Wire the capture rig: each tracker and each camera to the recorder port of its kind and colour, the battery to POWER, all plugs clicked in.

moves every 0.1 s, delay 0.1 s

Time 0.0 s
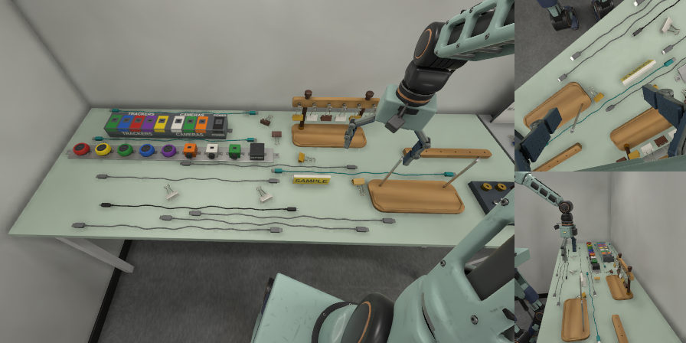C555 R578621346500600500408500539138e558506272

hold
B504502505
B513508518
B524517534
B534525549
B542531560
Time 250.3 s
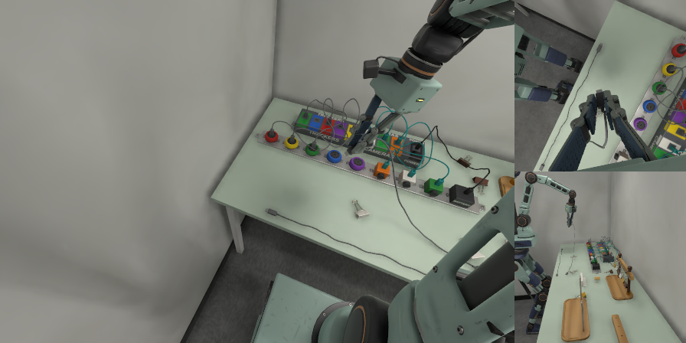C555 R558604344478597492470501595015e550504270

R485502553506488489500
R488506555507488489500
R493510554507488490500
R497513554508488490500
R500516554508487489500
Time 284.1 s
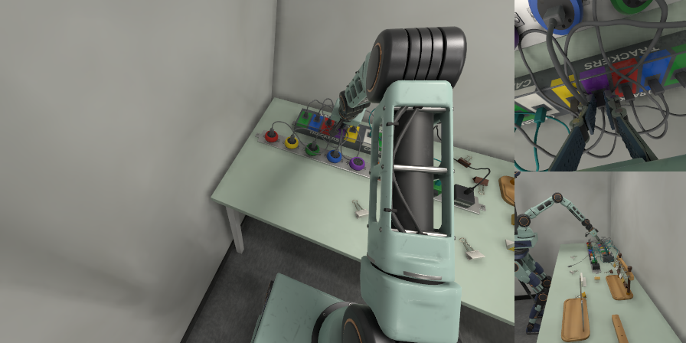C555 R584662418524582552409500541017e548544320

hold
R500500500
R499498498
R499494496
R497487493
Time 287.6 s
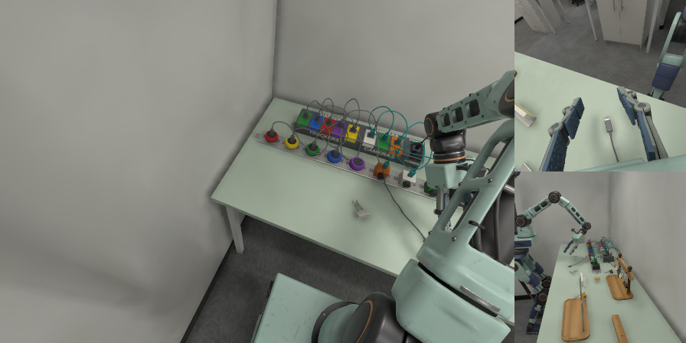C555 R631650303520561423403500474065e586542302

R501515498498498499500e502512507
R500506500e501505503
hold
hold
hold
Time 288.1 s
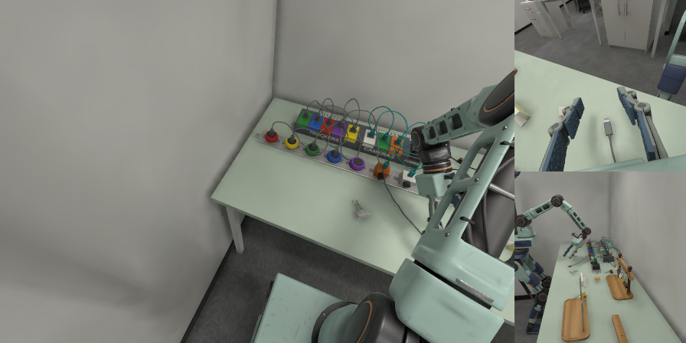C555 R632656301523557422404500472065e588549306

hold
R500505502500500500485
R499510504500500500470
R499517508
R499523510500501500468
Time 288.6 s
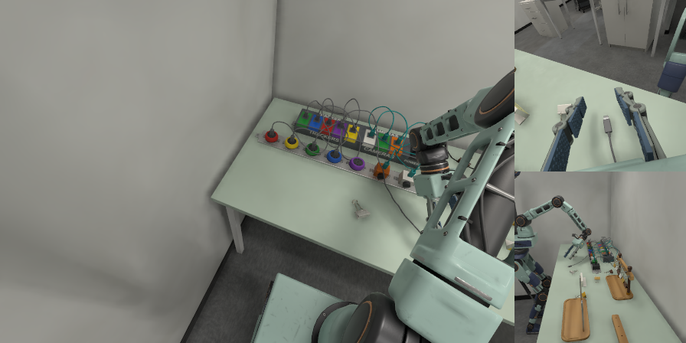C555 R632659303523558422404500472050e588551307

R499526511
R499526511
R499524509
R499521505
R500518502
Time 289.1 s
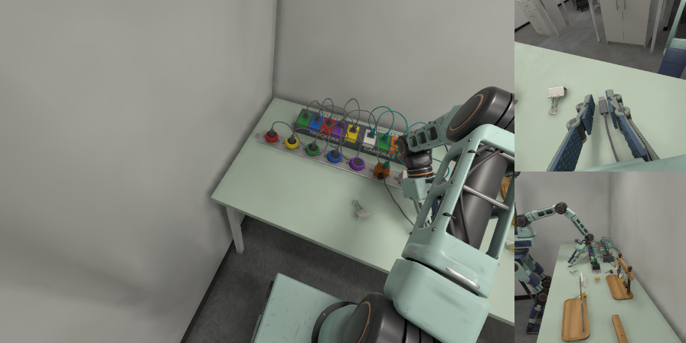C555 R631672308522557421404500473024e589564313

R500513501
R500508500
R500505500
hold
hold
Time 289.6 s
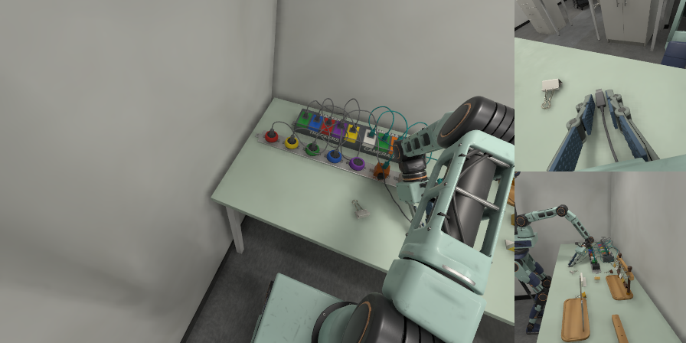C555 R631678308523557421404500472024e589569314

R500500500500500500490
R500500500500500500476
hold
hold
hold
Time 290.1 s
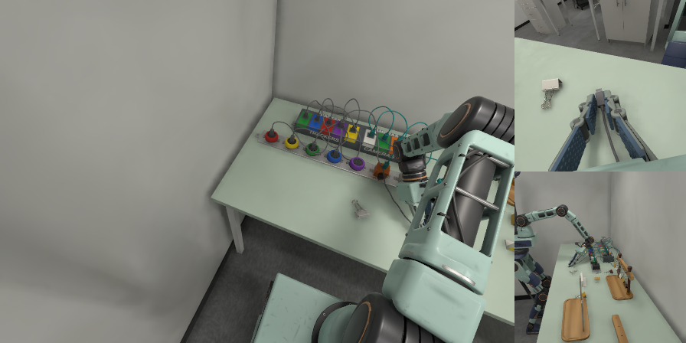C555 R631678308523557421404500472015e589569314

hold
hold
hold
R500495501
R500488501502501500500
R499474502506503501500
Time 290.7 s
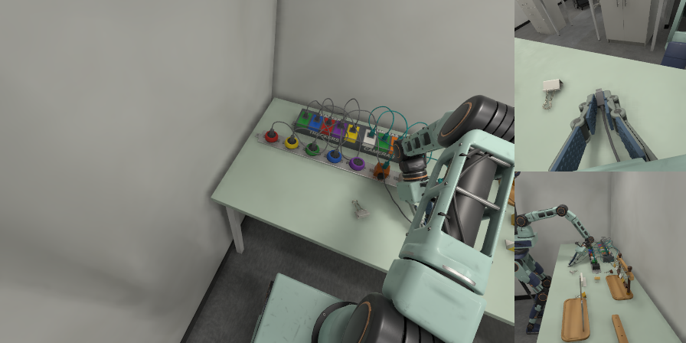C555 R631676309523558422404500472015e589569314

R499461503510505503500
R496452507513507504500e505448470
R494450511515508504500
R491452516517508504500
R488455520517508503500
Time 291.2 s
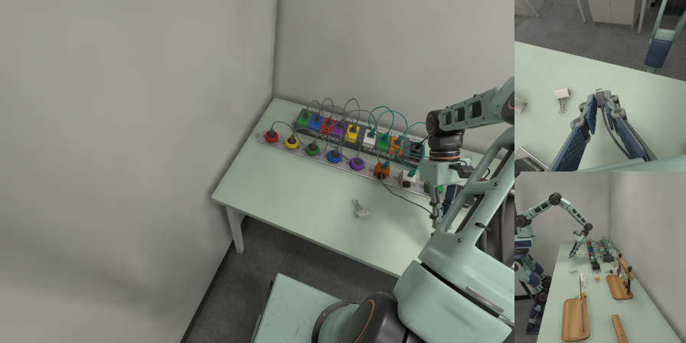C555 R630656312513573433402501481015e590545302

R485459523517509503500
R483465527517509502500
R481470530517508502500
R480475532517508501500
R479482533517508501500
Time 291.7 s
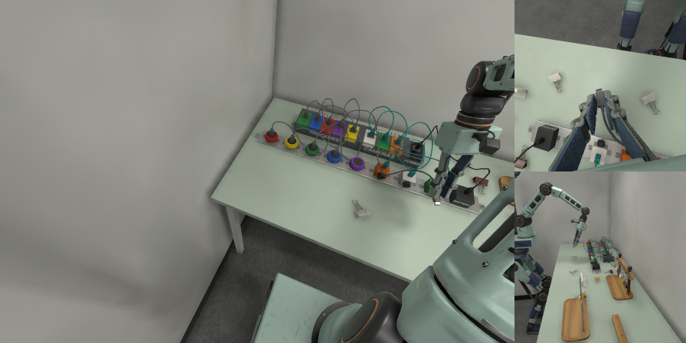C555 R621635325502591460400501497015e584526288

R477486535518508500500
R477491536518508499500
R477496536518508499500
R478502537518508499500
R478507536518508498500
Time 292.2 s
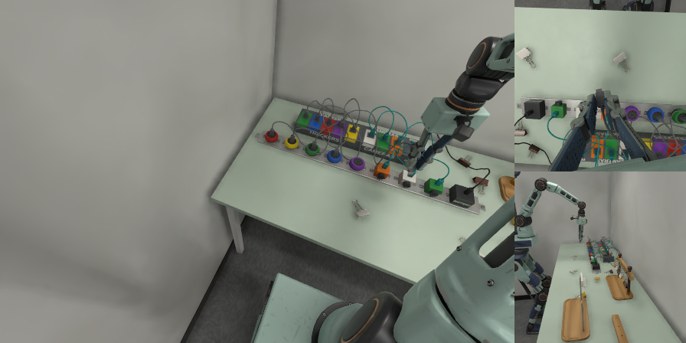C555 R610629344500600491401501512015e577517281

R479512534518508497500
R480517534518508496500
R482522533518507496500
R484527531518507495500
R487533527517508495500
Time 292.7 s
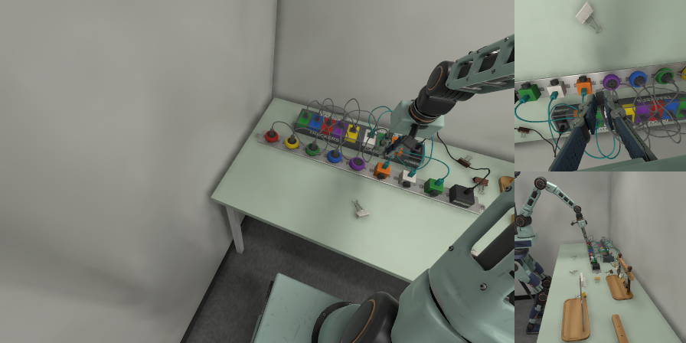C555 R598637365508596526404500528015e571515281

R489538525517508495500
R492539520516507494500
R495536515513506494500
R499529510509504495500
R502523507505503497500
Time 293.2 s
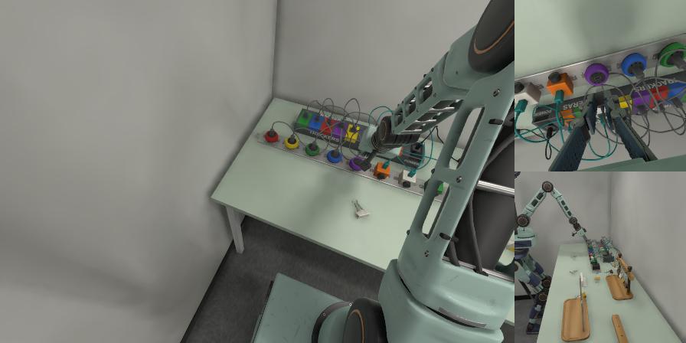C555 R593656376521584550408499540015e559522298

R502515504
R500508502501500499500
hold
R500501500500500500500
hold
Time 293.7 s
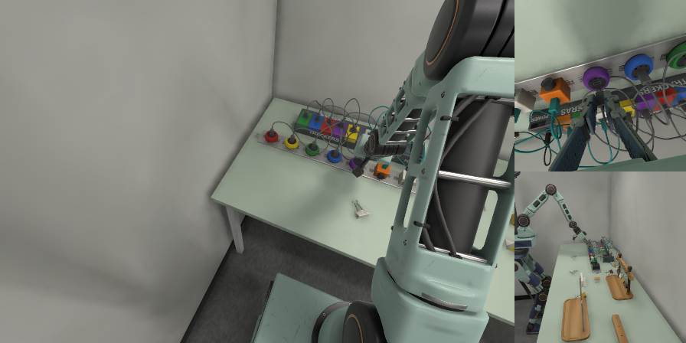C555 R594662378524582552409500542015e554527306

hold
R499502498
R499503496
R499504496
R499505497
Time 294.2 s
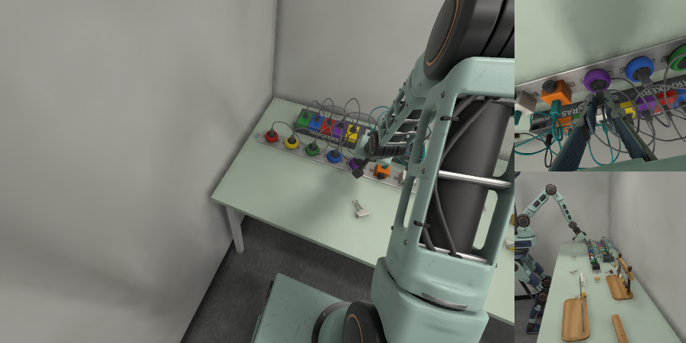C555 R594663377524582552409500542015e554528306

R499506498
R499507498
R500506498
R500505498500499501500
hold
